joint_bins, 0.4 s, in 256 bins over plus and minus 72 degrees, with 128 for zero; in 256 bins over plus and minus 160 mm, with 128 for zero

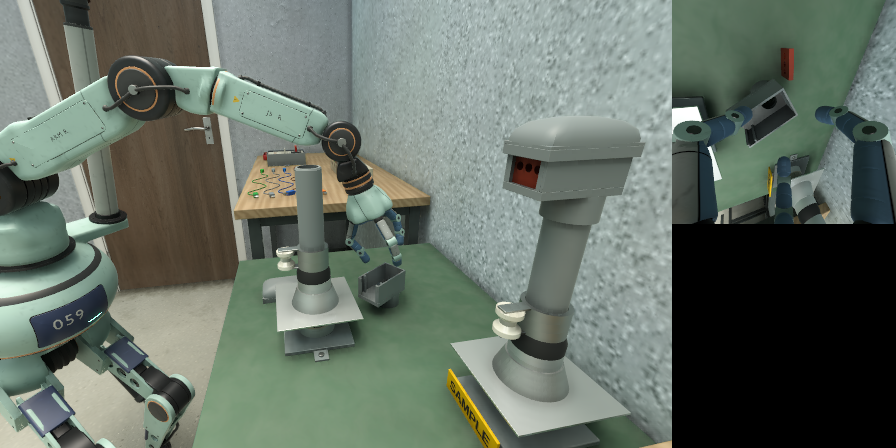R joints -23 48 54 -6 46 16, 674 289 126, 35 14 -93, 92 12 36, 80, tips 0 -48 146, 41 24 147, -42 24 147. Torso joints 150. Base. Camera 821 -310 418, -38 86 -35, 92 40 -2

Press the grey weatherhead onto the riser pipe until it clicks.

128 128 129 127 127 130 145 128 128 128 128 128 128 128 128 128 128 128 128 128
